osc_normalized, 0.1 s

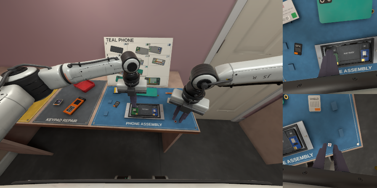R 373 -180 39, 0 0 -100, -47 -88 0, 21. L 458 41 39, 0 0 -100, -5 -100 0, 0. Base. Head 0 48. Camera 149 0 471, 67 0 -74, 0 -100 0

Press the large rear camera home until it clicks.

[0.000, 0.000, 0.000, 0.000, 0.000, 0.000, 0.67, 0.000, 0.000, -0.019, 0.000, 0.000, 0.000, 1.00, 0.000, 0.000, 0.000, 0.000, 0.000]
